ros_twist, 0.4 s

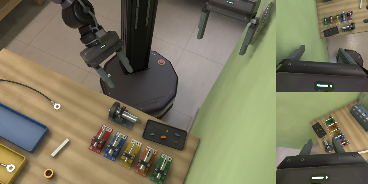R 477 -289 246, 58 36 -73, 43 -90 -11, 63. L 535 -29 377, 38 -21 -90, -82 -53 -22, 110. Camera 901 -423 914, -46 22 -86, 33 94 6

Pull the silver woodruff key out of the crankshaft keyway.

right_twist: {linear: {x: 0.073, y: 0.032, z: -0.232}, angular: {x: -0.13, y: -0.10, z: 0.46}}
right_gripper: {position: 0.028}
left_twist: {linear: {x: 0.000, y: 0.000, z: 0.000}, angular: {x: 0.00, y: 0.00, z: 0.00}}
left_gripper: {position: 0.110}
